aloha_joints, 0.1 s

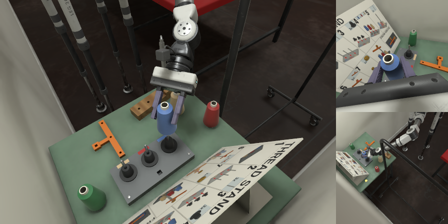R joints -17 109 127 78 -16 18 87, 899 -308 969, 33 -78 -53, -92 -39 0, 45. Torso joints 672. Base. Camera 1135 -504 1379, -46 41 -79, 72 69 -7
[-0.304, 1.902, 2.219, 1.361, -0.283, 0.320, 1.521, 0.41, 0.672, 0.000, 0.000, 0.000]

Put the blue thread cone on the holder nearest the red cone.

[-0.304, 1.893, 2.219, 1.361, -0.280, 0.314, 1.526, 0.36, 0.672, 0.000, 0.000, 0.000]
